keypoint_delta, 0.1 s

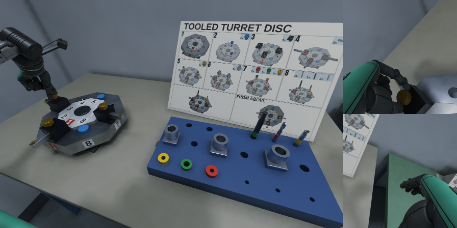R 473 79 85, -1 100 0, 67 0 74, 96, tips 15 -12 123, 21 106 124, 4 106 125, -13 107 122, -28 104 102. L -478 281 480, 0 100 0, 85 0 -53, 5, tips -1 -31 125, 30 -58 126, 7 -44 68, -10 -42 61, -22 -41 56. Base. Head 17 32. Camera 385, -3 64 76, 100 5 0

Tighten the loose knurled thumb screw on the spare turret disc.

R500500500 L499501500505500498496500503t501504500i499494500m500500499l500500500
